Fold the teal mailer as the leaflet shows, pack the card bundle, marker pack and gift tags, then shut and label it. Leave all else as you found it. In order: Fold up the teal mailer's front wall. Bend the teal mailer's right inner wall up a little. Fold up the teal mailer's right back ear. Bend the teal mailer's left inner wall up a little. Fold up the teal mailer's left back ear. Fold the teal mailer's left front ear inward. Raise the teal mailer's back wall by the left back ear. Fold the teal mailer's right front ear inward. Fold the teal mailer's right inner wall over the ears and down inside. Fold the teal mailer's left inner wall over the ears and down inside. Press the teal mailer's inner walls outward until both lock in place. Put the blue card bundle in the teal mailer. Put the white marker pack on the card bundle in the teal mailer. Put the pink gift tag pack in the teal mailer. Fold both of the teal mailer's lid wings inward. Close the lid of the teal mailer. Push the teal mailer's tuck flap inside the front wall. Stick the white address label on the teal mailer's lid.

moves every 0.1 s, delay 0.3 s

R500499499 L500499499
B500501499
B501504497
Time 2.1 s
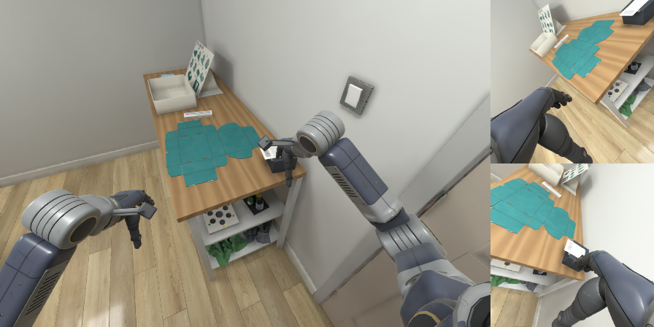C544 R531612358500600500489500599096t515488623i521606624m504606625r487607622l472604602e588606299 L436621318500600500511500401096t515512623i521394624m504394625r487393622l472396602e397617246

L500500499 B502508494
B503513492
B504517489
B505521486
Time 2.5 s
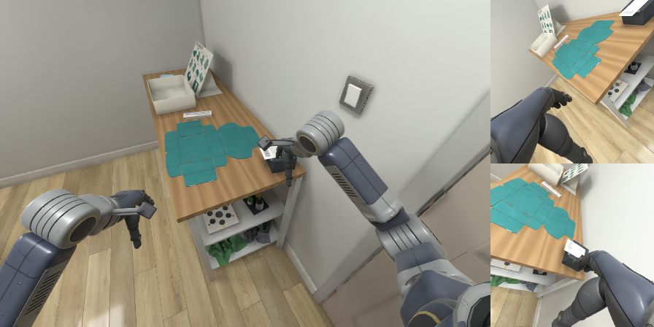C544 R531612358500600500489500599096t515488623i521606624m504606625r487607622l472604602e587606299 L436621318500600500511500401096t515512623i521394624m504394625r487393622l472396602e396617246

B506524483
B507528480
R500500499 B508532478
B509535476
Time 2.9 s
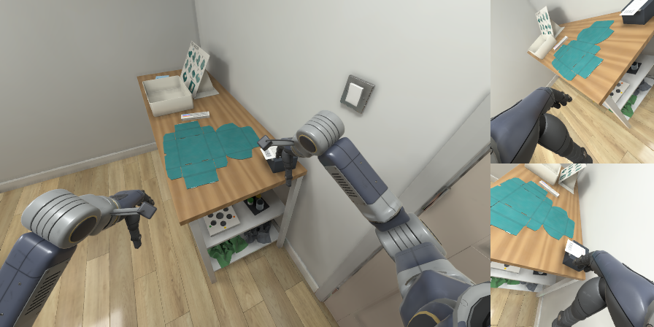C544 R531612358500600500489500599096t515488623i521606624m504606625r487607622l472604602e588606299 L436621318500600500511500401096t515512623i521394624m504394625r487393622l472396602e396617246

B510538473
B511542470
B512546468
B513548466
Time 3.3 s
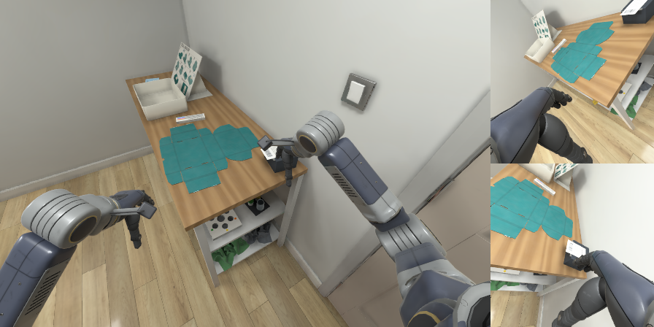C544 R531612359500600500489500599096t515488623i521606624m504606625r487607622l472604602e588606299 L436621318500600500511500401096t515512623i521394624m504394625r487393622l472396602e396617246

B514551465
B514554463
B515557460
B516559458
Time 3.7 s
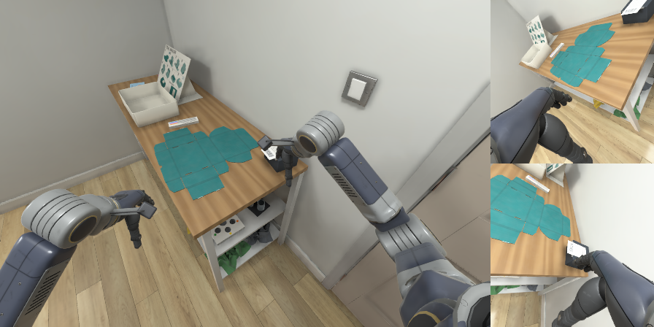C544 R531612359500600500489500599096t515488623i521606624m504606625r487607622l472604602e590606300 L436621318500600500511500401096t515512623i521394624m504394625r487393622l472396602e399617244

B517561457
B517562456
B518564455
B518566454
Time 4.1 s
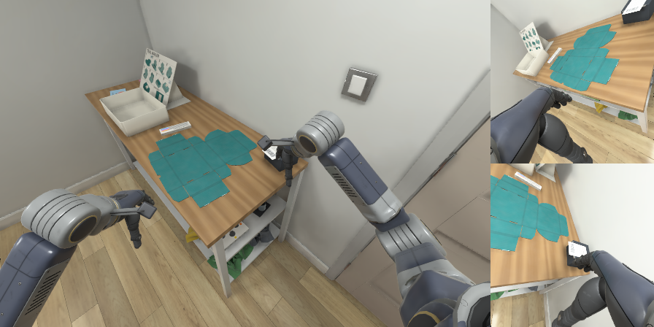C544 R531612359500600500489500599096t515488623i521606624m504606625r487607622l472604602e590606300 L436621318500600500511500401096t515512623i521394624m504394625r487393622l472396602e400617244

B519568453
B519569452
B519569451
B519570451
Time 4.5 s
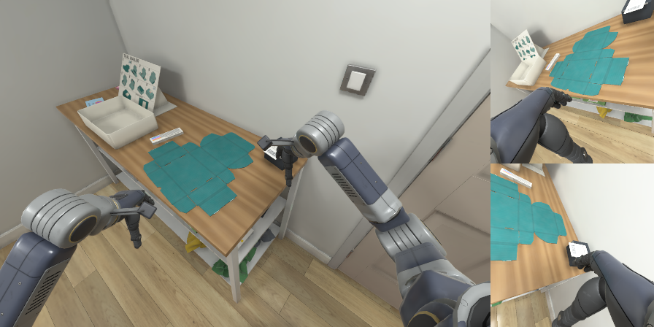C544 R531612359500600500489500599096t515488623i521606624m504606625r487607622l472604602e588606299 L436621318500600500511500401096t515512623i521394624m504394625r487393622l472396602e396617246

B520570451
B520571450
B520571450
B520570451
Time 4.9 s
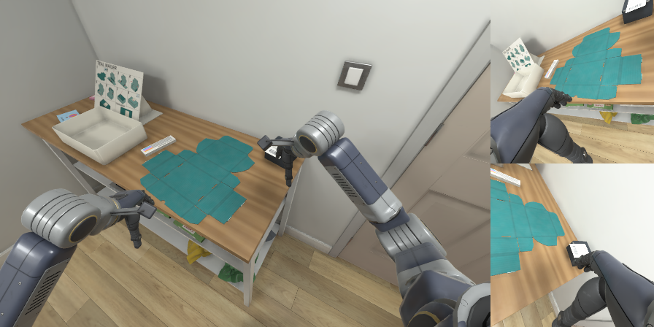C544 R531612359500600500489500599096t515488623i521606624m504606625r487607622l472604602e591606300 L436621318500600500511500401096t515512623i521394624m504394625r487393622l472396602e400617244

B520569451
B519569451
B518569452
B518567453
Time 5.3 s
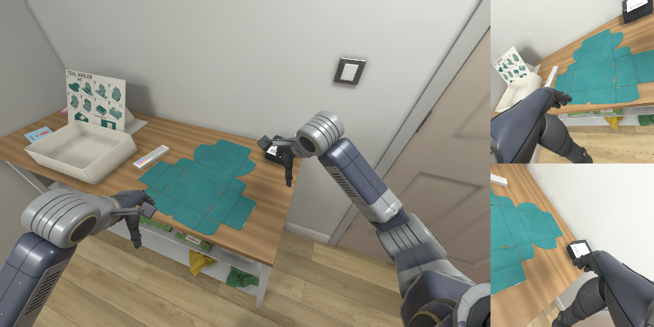C544 R531612359500600500489500599096t515488623i521606624m504606625r487607622l472604602e588606299 L436621318500600500511500401096t515512623i521394624m504394625r487393622l472396602e397617246

B518565454
B518564456
B517562457
B517560458
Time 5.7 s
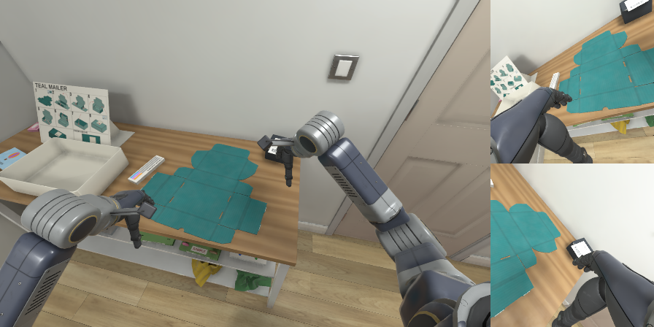C544 R531612359500600500489500599096t515488623i521606624m504606625r487607622l472604602e589606299 L436621318500600500511500401096t515512623i521394624m504394625r487393622l472396602e397617246

B516558459
B515556461
B514553463
B513550465
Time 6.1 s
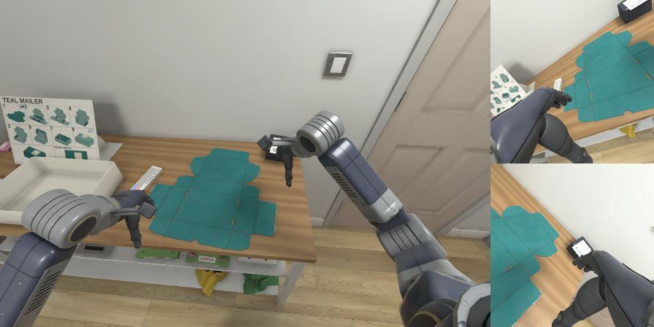C544 R531612358500600500489500599096t515488623i521606624m504606625r487607622l472604602e590606300 L436621318500600500511500401096t515512623i521394624m504394625r487393622l472396602e400617244

B512547467
B511544469
B511541471
B510537474
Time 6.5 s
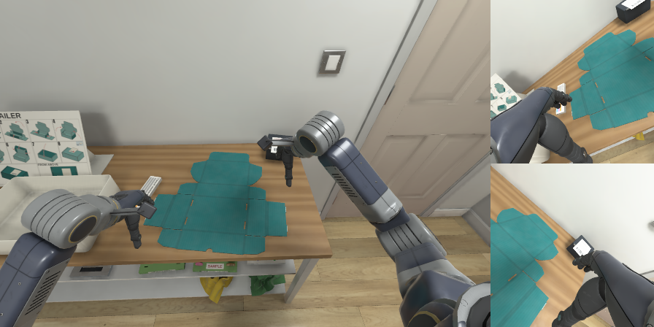C544 R531612358500600500489500599096t515488623i521606624m504606625r487607622l472604602e590606299 L436621318500600500511500401096t515512623i521394624m504394625r487393622l472396602e399617244

B509534477
B508530479
B507527481
B505523484
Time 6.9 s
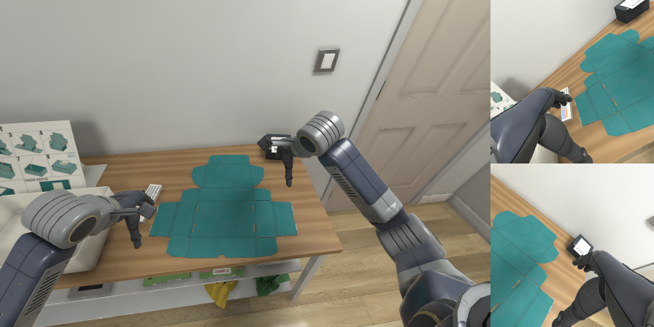C544 R531612358500600500489500599096t515488623i521606624m504606625r487607622l472604602e589606298 L436621318500600500511500401096t515512623i521394624m504394625r487393622l472396602e397617246

B504519487
B503515490
B503511492
B502506495
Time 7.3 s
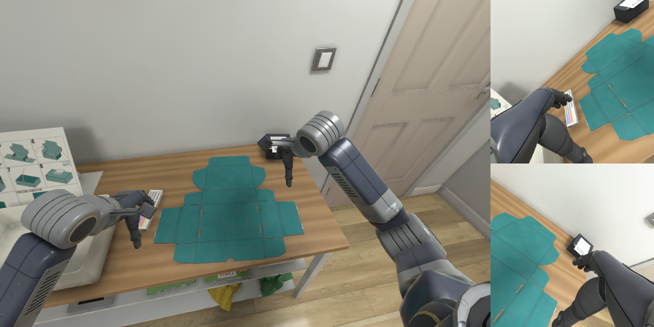C544 R531612358500600500489500599096t515488623i521606624m504606625r487607622l472604602e589606299 L436621318500600500511500401096t515512623i521394624m504394625r487393622l472396602e398617245

B501502498
hold
hold
hold
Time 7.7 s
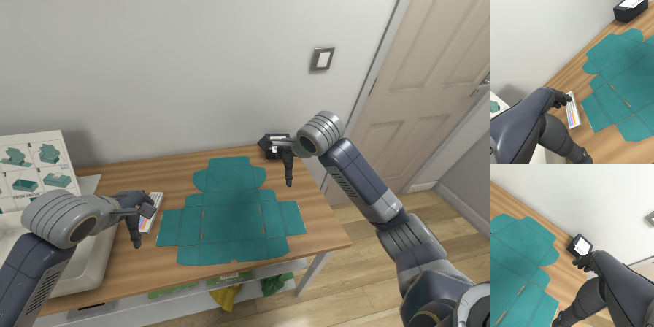C544 R531612358500600500489500599096t515488623i521606624m504606625r487607622l472604602e589606298 L436621318500600500511500401096t515512623i521394624m504394625r487393622l472396602e397617245

hold
hold
hold
hold
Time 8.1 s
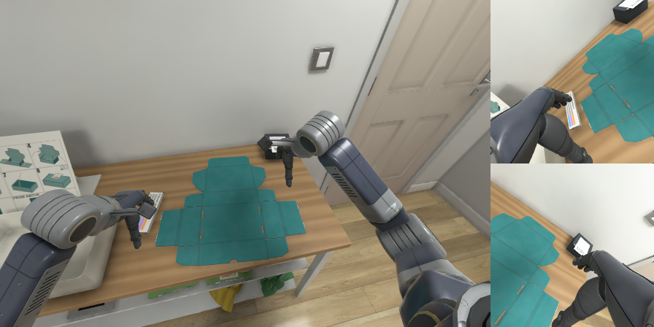C544 R531612358500600500489500599096t515488623i521606624m504606625r487607622l472604602e588606299 L436621318500600500511500401096t515512623i521394624m504394625r487393622l472396602e397617246

hold
Re490509499
R500499499e478519498
Re473521497
Re472519496
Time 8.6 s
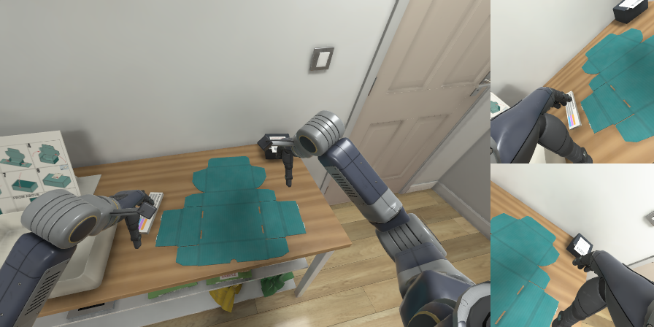C544 R531612358500600500489500599096t515488623i521606624m504606625r487607622l472604602e586608298 L436621318500600500511500401096t515512623i521394624m504394625r487393622l472396602e396617246

Re472517496
Re473515496
Re473513496
Re477509497
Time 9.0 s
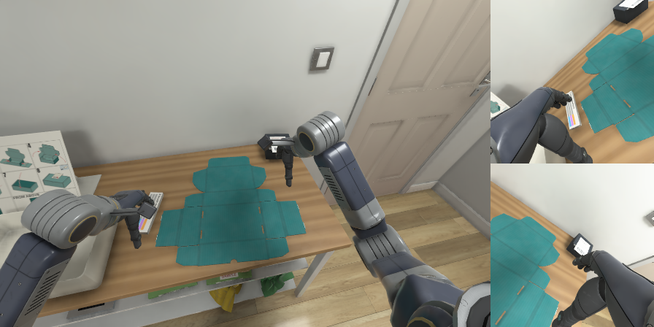C544 R531612358500600500489500599096t515488623i521606624m504606625r487607622l472604602e574616297 L436621318500600500511500401096t515512623i521394624m504394625r487393622l472396602e397617246

hold
hold
hold
Rm500499500
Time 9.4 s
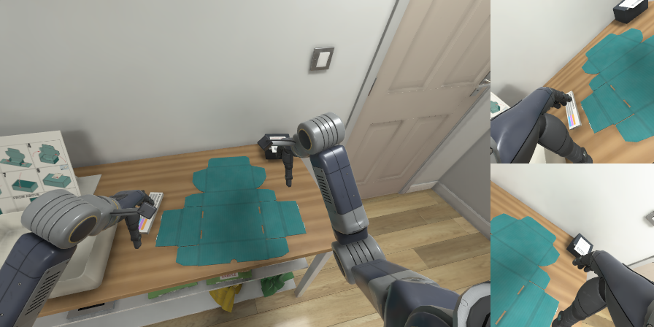C544 R531612358500600500489500599096t515488623i521606624m504606625r487607622l472604602e566620295 L436621318500600500511500401096t515512623i521394624m504394625r487393622l472396602e397617246

Ri498500500m500488501r500494501l500499500
Ri496500500m500457488r500467498l502482507
Ri495500500m502442464r502438474l505451500
Rm502456455r502445453l507438474
Ri498500500m502480465r503469452l505456455
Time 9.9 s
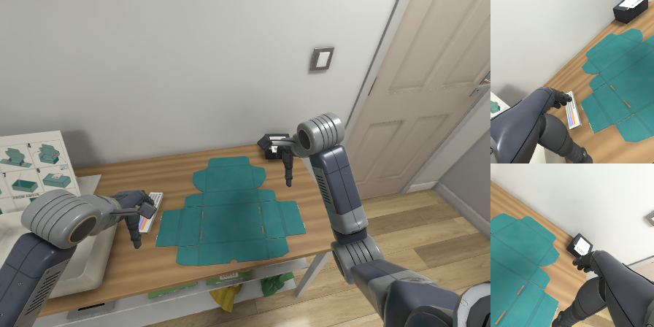C544 R531612358500600500489500599094t515488623i519606624m504589625r487596623l472600604e566620295 L436621318500600500511500401096t515512623i521394624m504394625r487393622l472396602e397617246

Rl503484459
Rm500498493l500499479
Rm500500495
R496506492501499500500t500507501i500493501r500501496l501500498 L506503503498503501500
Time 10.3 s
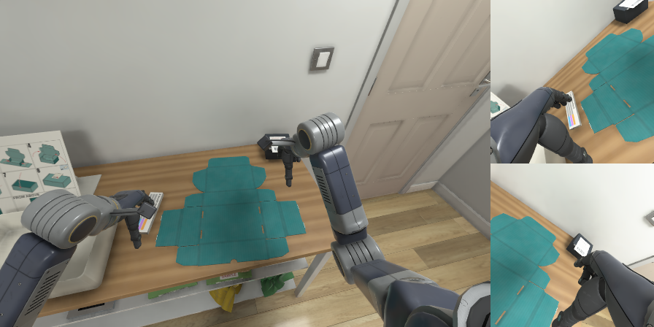C544 R531612358500600500489500599072t515488623i516605624m506544578r490539571l478539564e566620295 L436621318500600500511500401096t515512623i521394624m504394625r487393622l472396602e397617246

R488518478502497500500t500512501i500489501 L518509512493508502500
R481527468503496501500t500513501i500488501 L528514518490512502500
R479529466503496501500t500511498i499487492 L530515521490513502500
R479529465503496501500t500511492i500486487 L530515521489513502500
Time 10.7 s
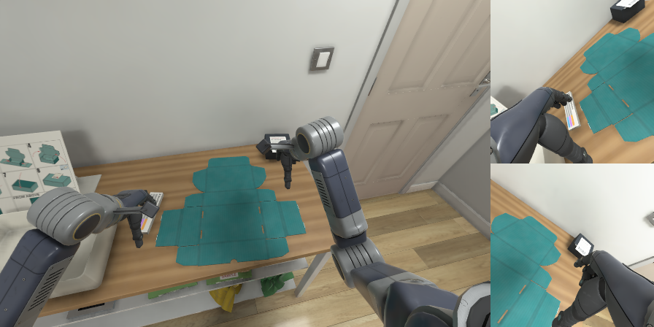C544 R527617352500600502486498599058t515497624i516596625m506544574r490540567l479539560e565624291 L441624321498600493503493400096t515512623i521394624m504394625r487393622l472396602e396615251

R479529465503496501500t501513483i501487483 L530515521489513502500
R479530465503496501500t500510485i500497493 L531515522490513502500e514485539
R479530465503496500500t499504492i500498495 L531515523490513502500e517484538
R479529465502495500500t499500500i500499500 L530516523490513502500e522485537
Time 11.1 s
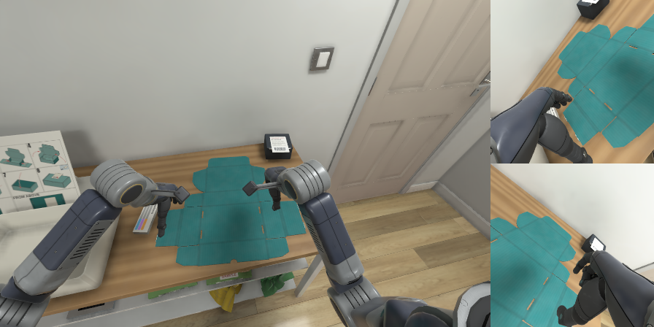C544 R518630337498600507480493598033t517513613i516578610m506544574r490540567l479539560e561635271 L454631331492597476483475405096t515512623i521394624m504394625r487393622l472396602e400610269

R478529465502495501500t500505500i501492497m500500498r500500497l500501498 L530516523490513502500
R479530465503496501500t500502499i500499500m500499500r500500499l500500499 L531516524490513503500
R479530464503496501500t501508497i501494497m500500498r500500498l500500498 L531516524490512503500
R483524471502496501500t501499498i500503500m500500501r500500501l500500501 L525513519492510502500
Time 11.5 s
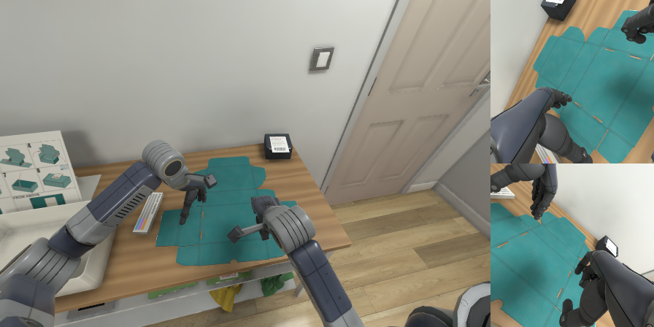C544 R509642324497599510474490596030t515516609i516576609m506544574r490540566l479539560e557639244 L465637340483592464468461414096t515512623i521394624m504394625r487393622l472396602e409603286

R492512485501498500500 L513506509496505500500
Rt500496500
hold
hold
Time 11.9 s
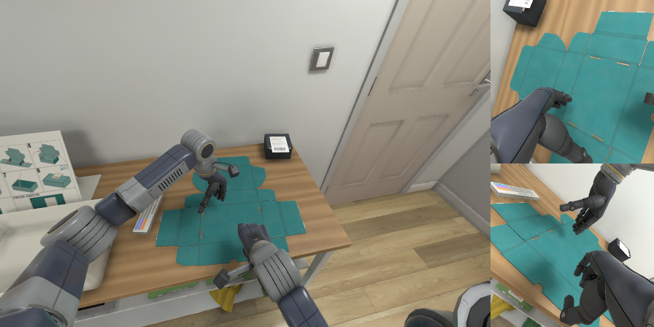C544 R502652313496599513470486594027t516518607i516576608m506544574r490540566l478539559e554636223 L475642348475586456457449425096t515512623i521394624m504394625r487393622l472396602e422598297

hold
hold
hold
hold
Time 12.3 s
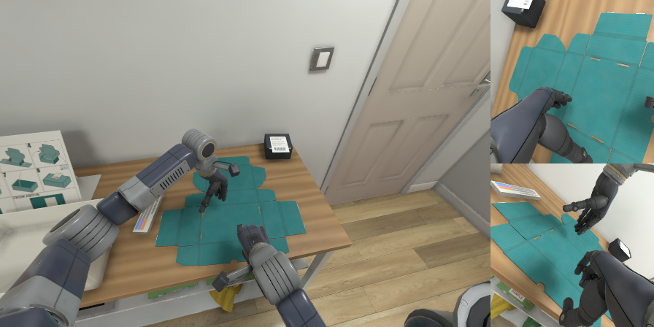C544 R502652313496599513470486594029t516517607i516577608m506544574r490540566l478539559e554636223 L475642348476587456457450425096t515512623i521394624m504394625r487393622l472396602e422598297

R501516500 L499516499
R501531501501500500500 L499530500
R501531500 L499529500
R501523500 L499521500e501505497
R501517500 L500517499
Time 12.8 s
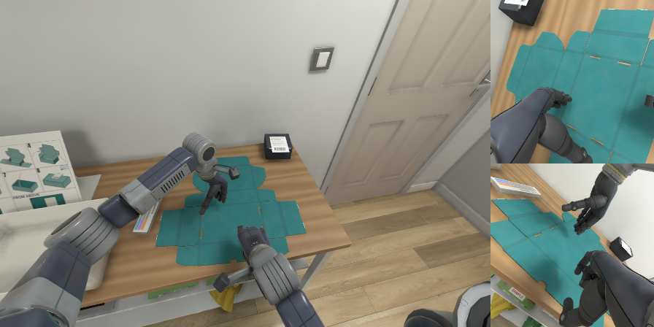C544 R503660314496599513470486594029t516517607i516577608m506544574r490540566l478539559e554634219 L475650348476586456457450425096t515512623i521394624m504394625r487393622l472396602e422601295

R501513501 L500513500
R500507503 L500507499
R499502505
R499501507 L499505498499500501500m500495500
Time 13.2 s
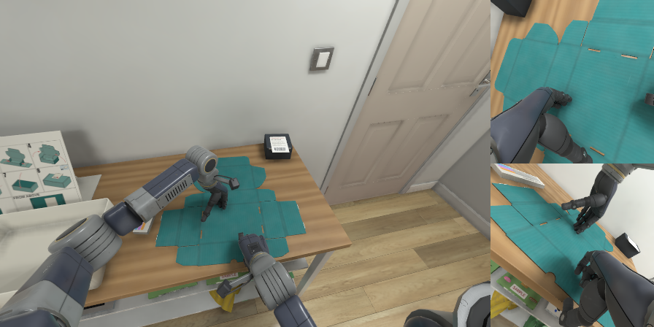C544 R503667314496599514470486594029t516517607i516577608m506544574r490540566l478539559e553633217 L475656349476587457457451424096t515512623i521394624m504397625r487393622l472396602e423603294

R500501507
R500501505 Lm500493500
R500501504 L498504497
R500496503503500501500 Lm500491500
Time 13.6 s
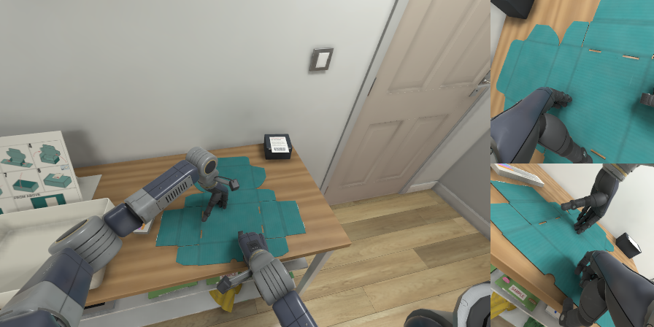C543 R503667317496599514470486594029t516516607i516577608m506544574r490540566l478539559e554634220 L475657349476588459457452423096t515512623i521395625m504398625r487393622l472396602e423604294

R500490503507500502500
R499481504511500504500t499502499 Lm500491500
R499475507514500505500 Lm499490500
R500475510515500505500 Lm499490499
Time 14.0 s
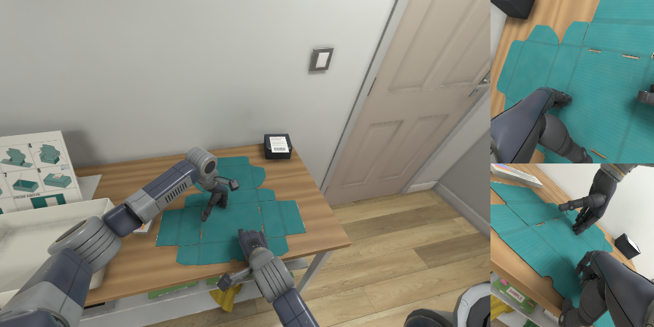C544 R502665318494598520470479593031t516515608i516577608m506544574r490540566l478539559e553634219 L474657349476588459457452423096t515512623i521394624m504397625r487393622l472396602e422604294

R500477512516500504500 Lm499489499
R500482515516500504500t501499500
R499486518513500505500 Lm499489499
R498492523504497502500 Lm499488498
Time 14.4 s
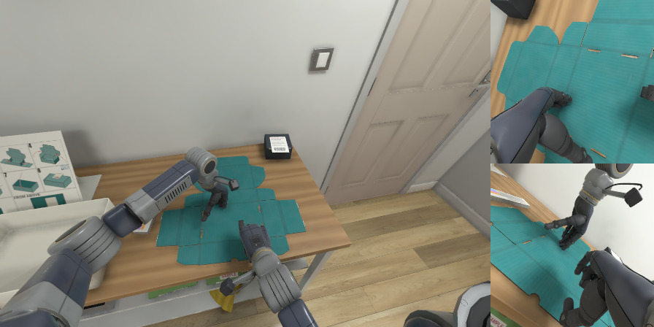C543 R502654324487590542473456586028t515517607i516577608m506544574r490540566l478539559e553631214 L474656349476588459457452423096t515512623i521394624m504396626r487393622l472396602e422604294

R497497529495493498500
R495503531489492496500 Lm499488498
R495509530487494495500
R496515526486495494500 Lm499487498
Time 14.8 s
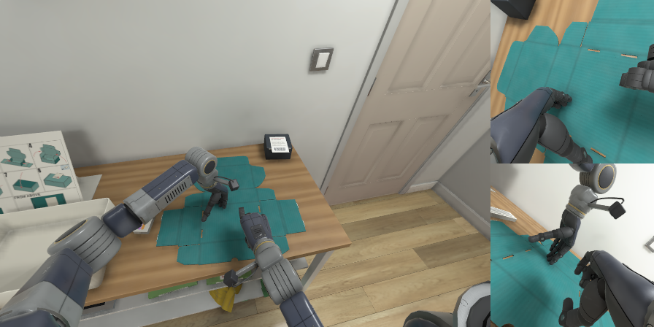C543 R501651336483589542467454583029t516516607i516577608m506544574r490540566l478539559e555636224 L474656349476588459457453423096t515512623i521394624m504396626r487393622l472396602e422604294

R497517522487496494500 L499506497498500501500m499486498
R498511513492498496500 L497509495504500498500m499486497
L496512492510500494500m499485497
L495513491512500492500m499484497
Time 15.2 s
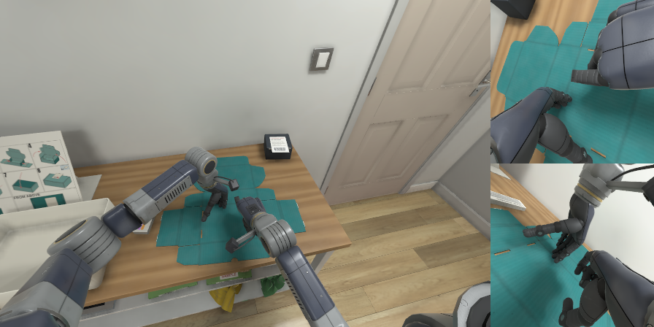C544 R499658346489597523458474587029t516516607i516577608m506544574r490540566l478539559e556639247 L474657349477589461457454423096t515512623i521394624m504397626r487393622l472396602e422604294

L496513492511500493500m499483497
L498510495506500496500
R501501501 Lm499484497
hold
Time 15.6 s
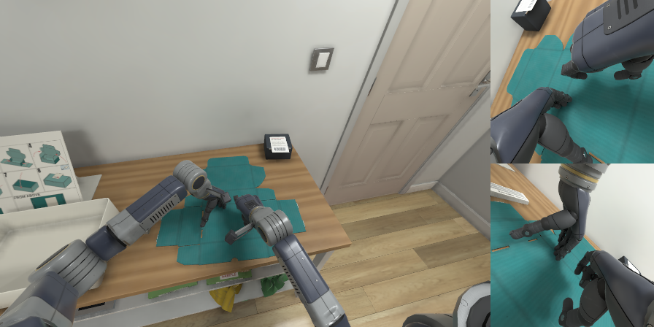C543 R499658346490597522458475587029t516516607i516577608m506544574r490540566l478539559e556639250 L474659348487597478453475416096t515512623i521394624m504395625r487393622l472396602e414613281

hold
R503501480498502500500 L502503501490499505500m499489498
R505501460497504499500 L503500503484499509500
R506501454497504499500 L504500504482499510500m499490499
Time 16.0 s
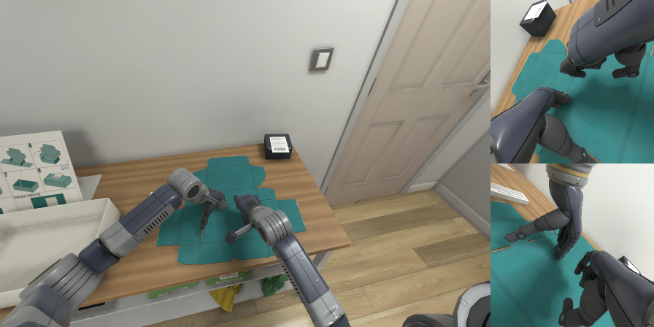C543 R499658345490597522459476588029t516516607i516577608m506544574r490540566l478539559e556639250 L473660347488597480453477415096t515512623i521394624m504390624r487393622l472396602e413614279

R507502455497504499500 L504500504482499510500m499491499
R506503458496504499500 L502503501487500507500
R505506462496504498500 L500505498493500503500m499491499
R503512474497503498500
